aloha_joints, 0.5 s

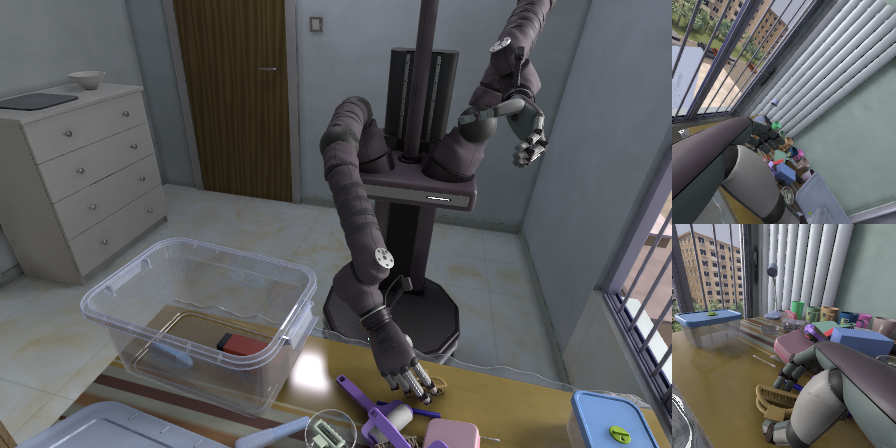R joints -3 84 19 44 20 17 -35, 792 112 23, -2 57 -82, 93 31 19, 38, tips 15 11 140, 24 64 141, 6 65 141, -9 32 70, -22 32 63. L joints 15 -13 26 131 43 -14 35, 561 163 473, 69 -68 -24, -66 -73 17, 114, tips 15 24 137, 21 -109 141, 4 -109 141, -13 -110 136, -28 -111 118. Torso joints 536. Camera 1330 43 688, -84 -19 -51, -24 97 2
[0.254, -0.233, 0.460, 2.295, 0.752, -0.237, 0.616, 1.00, 0.015, 0.024, 0.137, 0.021, -0.109, 0.141, 0.004, -0.109, 0.141, -0.013, -0.110, 0.136, -0.028, -0.111, 0.118, -0.050, 1.473, 0.340, 0.768, 0.350, 0.304, -0.619, 0.33, 0.015, 0.011, 0.140, 0.024, 0.064, 0.141, 0.006, 0.065, 0.141, -0.009, 0.032, 0.070, -0.022, 0.032, 0.063, 0.536]

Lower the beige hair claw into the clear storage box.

[0.254, -0.233, 0.460, 2.295, 0.752, -0.237, 0.616, 1.00, 0.015, 0.024, 0.137, 0.021, -0.109, 0.141, 0.004, -0.109, 0.141, -0.013, -0.110, 0.136, -0.028, -0.111, 0.118, -0.051, 1.467, 0.339, 0.775, 0.352, 0.302, -0.618, 0.20, 0.016, 0.020, 0.139, 0.023, 0.061, 0.140, 0.006, 0.060, 0.139, -0.009, 0.032, 0.065, -0.022, 0.032, 0.058, 0.536]
